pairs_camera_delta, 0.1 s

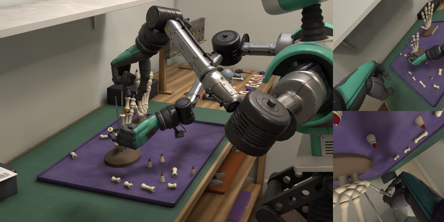R -157 65 1478, -95 -14 29, -28 79 -54, 0, tips 16 36 124, 16 57 125, 7 45 63, -10 43 56, -22 42 51. L -80 -43 1225, -2 95 32, 77 22 -59, 10, tips 15 -29 125, 15 -65 126, 6 -43 74, -10 -41 66, -22 -39 60. Base. Camera 644, 3 -95 -31

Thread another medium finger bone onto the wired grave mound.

R: position x=+5 y=+16 z=+23 rotation rx=+0.1 ry=-0.1 rz=+0.1 thumb thumb_x=+1 thumb_y=+9 thumb_z=-3 index index_x=+1 index_y=-8 index_z=-3 middle middle_x=+0 middle_y=+0 middle_z=+0 ring ring_x=+0 ring_y=+0 ring_z=+0 little little_x=+1 little_y=-1 little_z=+0 | L: position x=+0 y=+0 z=+1 rotation rx=-0.1 ry=+0.0 rz=+0.0 grip=+1 thumb thumb_x=+0 thumb_y=+0 thumb_z=+0 index index_x=+0 index_y=+0 index_z=+0 middle middle_x=+0 middle_y=+0 middle_z=-1 ring ring_x=+0 ring_y=+1 ring_z=+0 little little_x=+1 little_y=+0 little_z=+0 | base forward=+0 left=+0 turn_left=+0.0
